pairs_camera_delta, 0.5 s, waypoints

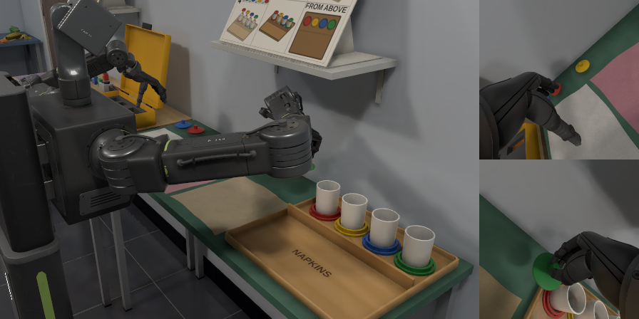R 175 -4 1260, 0 91 41, 81 -24 54, 6, tips 12 29 104, 20 47 105, 5 48 105, -8 36 47, -18 35 43. L -302 -196 1573, 0 91 41, -81 24 -54, 81, tips 13 10 103, 18 -89 104, 3 -90 105, -11 -90 102, -24 -88 86. Base. Camera 645, 0 -91 -41

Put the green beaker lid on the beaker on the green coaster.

R: position x=+60 y=+35 z=-78 rotation rx=-0.1 ry=+0.0 rz=+0.0 grip=-6 thumb thumb_x=+1 thumb_y=+11 thumb_z=-3 index index_x=-1 index_y=-4 index_z=-1 middle middle_x=+0 middle_y=-5 middle_z=-2 ring ring_x=+0 ring_y=-1 ring_z=+0 little little_x=+0 little_y=+0 little_z=+0 | L: position x=+0 y=+0 z=+0 | base forward=+0 left=+0 turn_left=+0.0
